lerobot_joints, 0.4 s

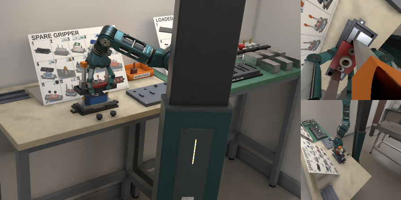R joints -79 2 109 -29 -84 -135, 200 336 102, 0 0 -100, -87 -49 0, 71, tips 0 -47 155, 37 21 154, -36 21 154. Torso joints 836. Base. Camera -1447 372 821, 90 -14 -42, -12 -99 8
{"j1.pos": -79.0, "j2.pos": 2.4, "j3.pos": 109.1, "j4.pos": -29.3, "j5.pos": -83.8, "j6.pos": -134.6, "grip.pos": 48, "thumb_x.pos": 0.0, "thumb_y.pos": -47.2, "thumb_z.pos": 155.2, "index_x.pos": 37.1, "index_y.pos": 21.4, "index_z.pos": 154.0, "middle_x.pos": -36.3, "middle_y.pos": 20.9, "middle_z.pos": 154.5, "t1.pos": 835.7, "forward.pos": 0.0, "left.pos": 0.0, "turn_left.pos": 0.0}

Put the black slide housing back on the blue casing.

{"j1.pos": -79.2, "j2.pos": 2.0, "j3.pos": 109.4, "j4.pos": -29.6, "j5.pos": -83.6, "j6.pos": -134.3, "grip.pos": 38, "thumb_x.pos": 0.0, "thumb_y.pos": -16.6, "thumb_z.pos": 148.3, "index_x.pos": 22.0, "index_y.pos": 12.0, "index_z.pos": 150.2, "middle_x.pos": -20.6, "middle_y.pos": 11.1, "middle_z.pos": 150.5, "t1.pos": 836.0, "forward.pos": 0.0, "left.pos": 0.0, "turn_left.pos": 0.0}
